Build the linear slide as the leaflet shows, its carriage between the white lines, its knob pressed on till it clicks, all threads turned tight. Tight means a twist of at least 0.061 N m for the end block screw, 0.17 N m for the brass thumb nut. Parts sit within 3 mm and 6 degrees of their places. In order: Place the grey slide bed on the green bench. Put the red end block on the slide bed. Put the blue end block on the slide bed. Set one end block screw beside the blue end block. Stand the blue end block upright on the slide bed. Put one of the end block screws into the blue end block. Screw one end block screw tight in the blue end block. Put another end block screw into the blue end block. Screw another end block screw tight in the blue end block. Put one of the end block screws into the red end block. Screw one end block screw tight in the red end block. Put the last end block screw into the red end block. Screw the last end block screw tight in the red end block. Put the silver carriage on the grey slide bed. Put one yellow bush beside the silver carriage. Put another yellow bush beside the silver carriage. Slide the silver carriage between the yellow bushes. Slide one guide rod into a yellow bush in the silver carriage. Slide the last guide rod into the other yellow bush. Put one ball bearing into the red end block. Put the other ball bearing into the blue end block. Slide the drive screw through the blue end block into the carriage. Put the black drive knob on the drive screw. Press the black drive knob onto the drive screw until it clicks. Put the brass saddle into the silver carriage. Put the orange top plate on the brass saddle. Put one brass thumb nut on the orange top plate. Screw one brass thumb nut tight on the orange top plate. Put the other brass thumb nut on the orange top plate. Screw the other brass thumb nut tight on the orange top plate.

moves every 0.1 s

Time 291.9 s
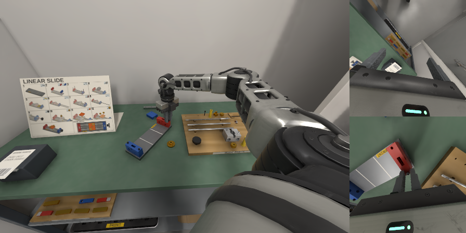C536 R492599378500600500566500575015e554534342 L389540253500600500427500431110e399491182 E457536

R500500500500445500500e499498501
R500500500500445500500
R499499500500444501500
R500500500500444500500
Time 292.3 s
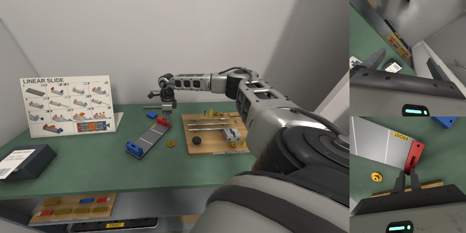C536 R492599378499600499488501599015e554534342 L389540253500600500427500431110e399491182 E457536

R501500500501445500500
R500500500501445500500
R500500500500444500500e501497500
R500500500500444500500
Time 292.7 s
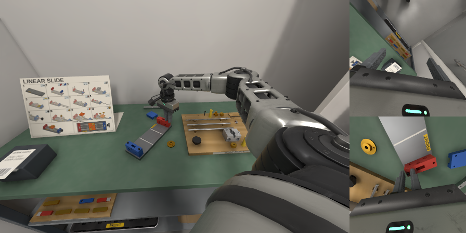C536 R492599378500600500418500557015e554534342 L389540253500600500427500431110e399491182 E457536

R500500501500449500485
R500501500500468500500
hold
hold
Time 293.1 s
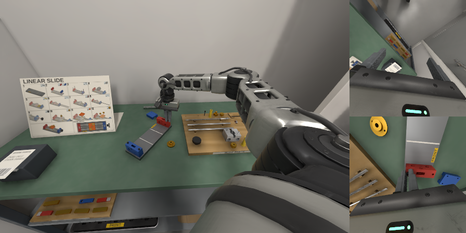C536 R492599378500600500402500522007e554534342 L389540253500600500427500431110e399491182 E457536

R500500500500504500500
R500500500500523500500
R500500500500544500500
R500500500499554500500
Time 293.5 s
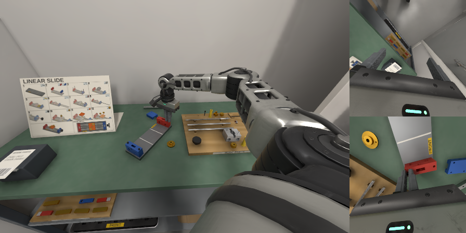C536 R492599378500600500422500562007e554534342 L389540253500600500427500431110e399491182 E457536

R500500500499555500500
R500500500500555500500e500496501
R500500500500555500500
R500500500500555500500
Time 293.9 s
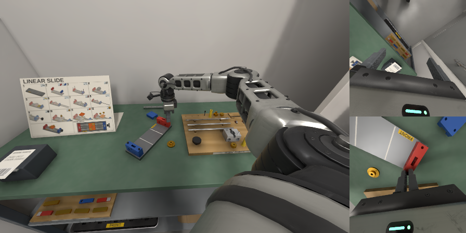C536 R492599378499600500493500600007e554534342 L389540253500600500427500431110e399491182 E457536

R500500500500556500500
R500500500499556500500
R500500499499555500500
R500500499499555499500
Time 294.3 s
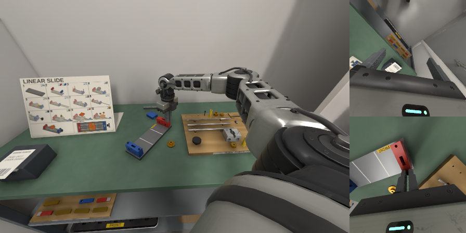C536 R492599378499600500570501572007e554534342 L389540253500600500427500431110e399491182 E457536

R500500499499555499500e499497501
R500500499500556500500
R500500499500556500500
R500500499499555500500
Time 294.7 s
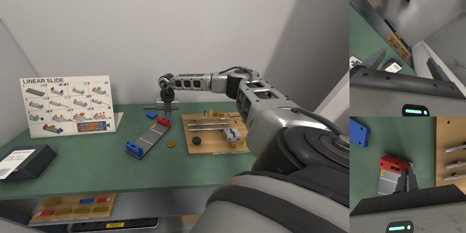C536 R492599378499600500600501496007e554534342 L389540253500600500427500431110e399491182 E457536

R499500499499555500500
R499500499499555500500
R499500499499555500500e499498501
R499500499499556500500
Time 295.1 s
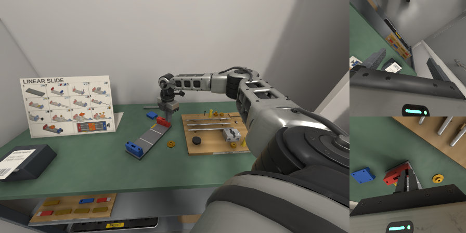C536 R492599378499600500564500423007e554534342 L389540253500600500427500431110e399491182 E457536

R499500499500556500500
R499500499500555500500
R499500499499551500500
R499500499499532500500
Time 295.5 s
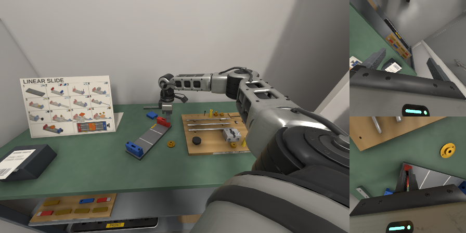C536 R492599378500600500492500400007e554534342 L389540253500600500427500431110e399491182 E457536

hold
R499500500500502500500
hold
hold
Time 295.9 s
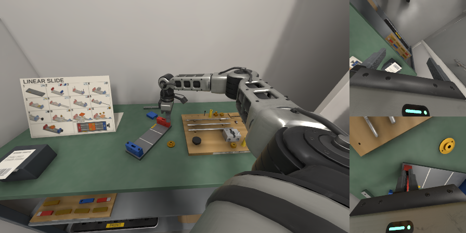C536 R492599378500600500487500401007e554534342 L389540253500600500427500431110e399491182 E457536

R499500500500499500510
R499500500500499501508
R499500500500496500500
R500500500500477500500e500497501
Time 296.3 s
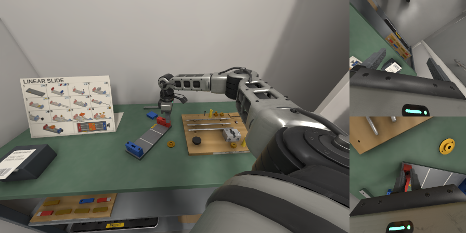C536 R492599378500600500495500400015e554534342 L389540253500600500427500431110e399491182 E457536

R500500500500456500500
R501500500500446500500
R501500500500445500500
R501500500501445500500
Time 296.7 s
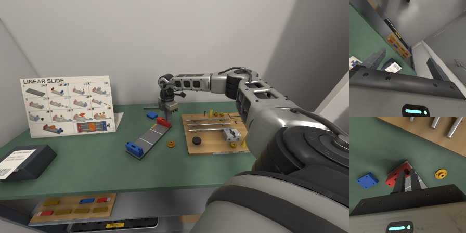C536 R492599378500600499560500420015e554534342 L389540253500600500427500431110e399491182 E457536

R500500500501445501500
R499500500500444501500
R500500500500444500500e499498501
R500500500500445500500
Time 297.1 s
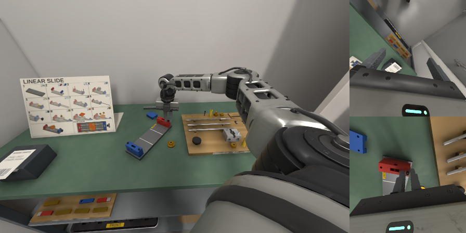C536 R492599378500600500600500501015e554534342 L389540253500600500427500431110e399491182 E457536

R499499500500445500500
R500500500501444500500
R500500500501444500500
R500500500500445500500
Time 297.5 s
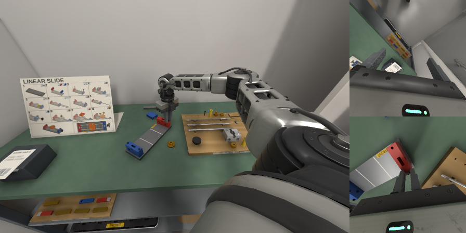C536 R492599378500600500566500575015e554534342 L389540253500600500427500431110e399491182 E457536

R500500500500445500500e500497501
R500500500500445501500
R500500500500445501500
R501501500500444500500
